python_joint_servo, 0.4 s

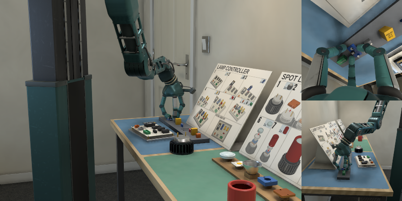R joints -88 26 66 -25 -60 -139, 135 503 33, 0 0 -100, -59 -81 0, 32, tips 0 -25 152, 21 12 152, -21 12 152. Torso joints 744. Base. Camera 508 -1041 378, -29 94 -17, 96 29 -1
arm.servo_j([-1.542, 0.458, 1.152, -0.432, -1.046, -2.434])
arm.gripper.move(0.032)
arm.move_thumb(0.000, -0.025, 0.152)
arm.move_index(0.021, 0.012, 0.152)
arm.move_middle(-0.021, 0.012, 0.152)
torso.move(0.744)
base.move(0.000, 0.000, 0.000)

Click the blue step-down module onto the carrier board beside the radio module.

arm.servo_j([-1.541, 0.457, 1.153, -0.431, -1.045, -2.434])
arm.gripper.move(0.023)
arm.move_thumb(0.000, -0.019, 0.152)
arm.move_index(0.017, 0.010, 0.152)
arm.move_middle(-0.017, 0.010, 0.152)
